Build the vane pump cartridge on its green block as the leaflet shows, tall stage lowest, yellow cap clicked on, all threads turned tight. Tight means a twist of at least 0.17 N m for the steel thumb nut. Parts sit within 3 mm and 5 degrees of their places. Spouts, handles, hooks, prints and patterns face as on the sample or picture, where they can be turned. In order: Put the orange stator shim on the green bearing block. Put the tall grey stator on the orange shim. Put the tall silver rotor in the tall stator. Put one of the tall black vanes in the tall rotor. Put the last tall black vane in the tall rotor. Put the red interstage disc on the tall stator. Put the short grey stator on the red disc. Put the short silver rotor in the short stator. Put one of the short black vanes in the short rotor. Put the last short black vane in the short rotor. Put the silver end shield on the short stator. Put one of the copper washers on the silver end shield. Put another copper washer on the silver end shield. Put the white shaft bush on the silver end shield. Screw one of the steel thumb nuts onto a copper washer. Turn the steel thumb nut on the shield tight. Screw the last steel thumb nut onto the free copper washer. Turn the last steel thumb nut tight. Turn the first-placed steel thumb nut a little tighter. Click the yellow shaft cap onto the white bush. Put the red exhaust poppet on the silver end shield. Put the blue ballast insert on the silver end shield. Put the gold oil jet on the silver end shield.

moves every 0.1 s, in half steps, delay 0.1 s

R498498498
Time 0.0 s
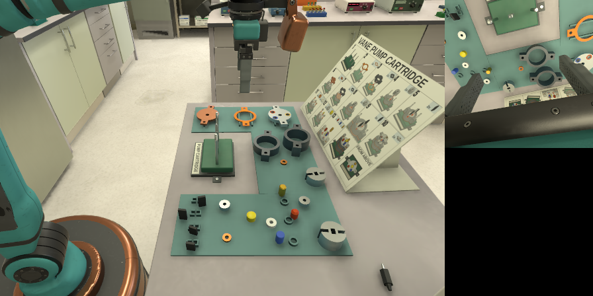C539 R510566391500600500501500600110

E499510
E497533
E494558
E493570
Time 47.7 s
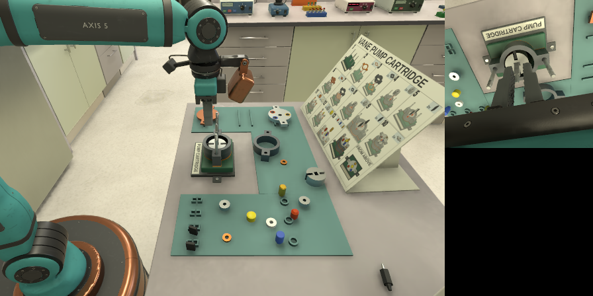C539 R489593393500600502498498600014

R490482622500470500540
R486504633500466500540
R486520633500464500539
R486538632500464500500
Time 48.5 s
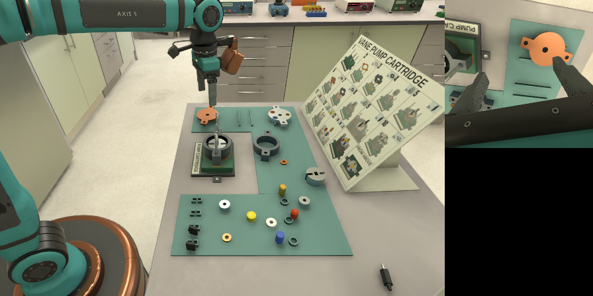C539 R486599433500600500461500592093

R490584581500474500500
R494574553
R495552525503492499500
R495530509
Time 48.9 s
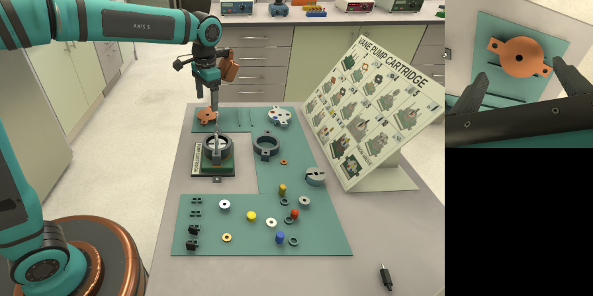C539 R485613446500600499449501586093

hold
hold
hold
hold
hold
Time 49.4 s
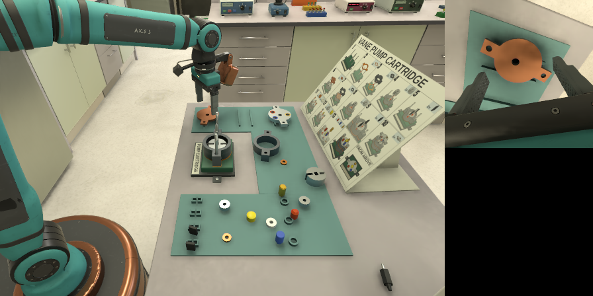C539 R485615446500600500449500586093

hold
R499496497
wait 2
R499514497
R499530497
R499542497
R499542497
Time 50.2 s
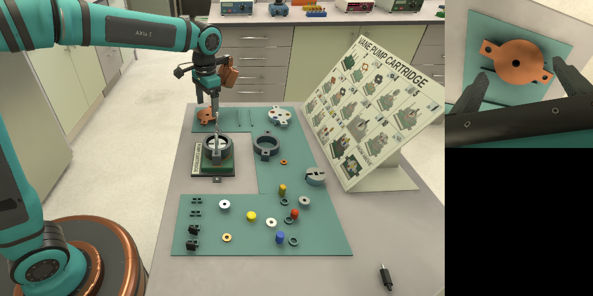C539 R485618446500600500449500586093

R498528496
R497514498
R497504498
hold
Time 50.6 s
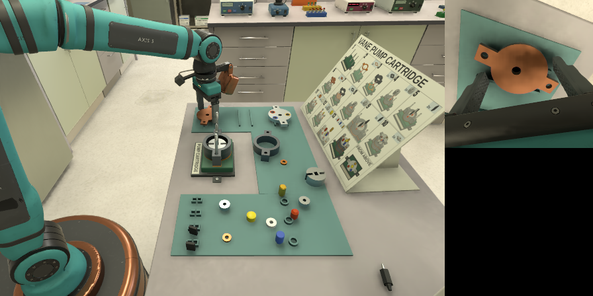C539 R485623446500600500449500586093

hold
R498498499500500500478
hold
hold
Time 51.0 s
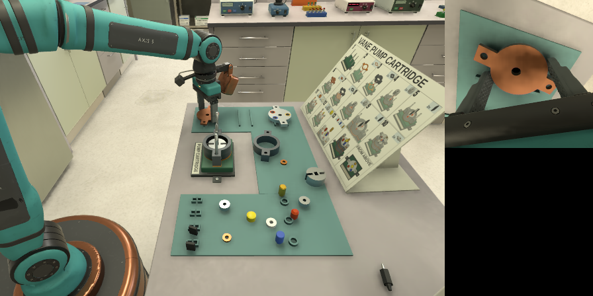C539 R485623446500600500449500586076

hold
hold
R499496497500500500493
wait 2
R498478499
R498456496
R499430486500498500500
